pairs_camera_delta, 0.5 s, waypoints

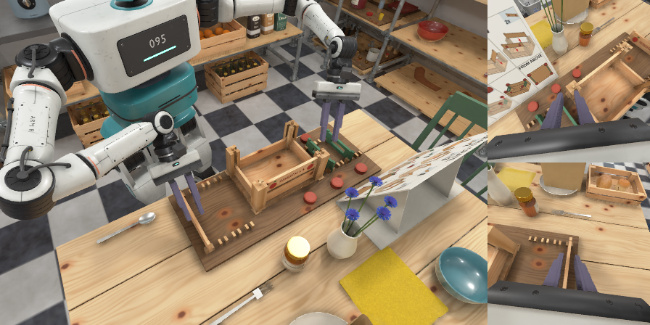R -137 137 782, 29 90 31, -85 39 -34, 27. L 266 -79 886, -5 94 34, -100 -3 -6, 27. Base. Camera 801, 1 -64 -77

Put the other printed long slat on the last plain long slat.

R: position x=+0 y=+0 z=+0 rotation rx=+0.0 ry=+0.0 rz=-0.2 | L: position x=+55 y=-27 z=+41 rotation rx=+5.2 ry=-14.7 rz=-19.3 | base forward=+0 left=+0 turn_left=+0.0
